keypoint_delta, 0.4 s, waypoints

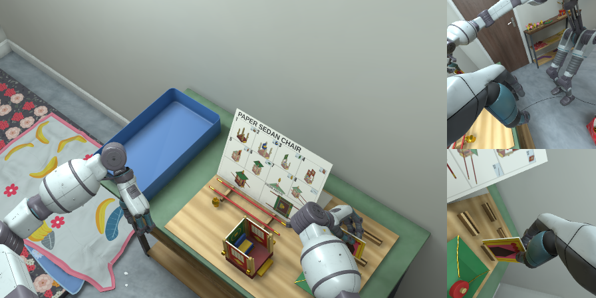R 295 1583 802, 48 82 -31, 54 0 84, 0, tips 22 48 153, 30 68 154, 6 67 155. L -414 1545 857, -12 98 -18, -72 4 70, 40, tips 22 -28 153, 30 -88 154, 6 -88 155. Base. Camera 1761, -6 80 60, 100 8 0

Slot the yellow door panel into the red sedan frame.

R426467478523499536511500541t501509497i500494498m500498499 L500500500500500500500501500t500500500i500501500m500501500 B500500500
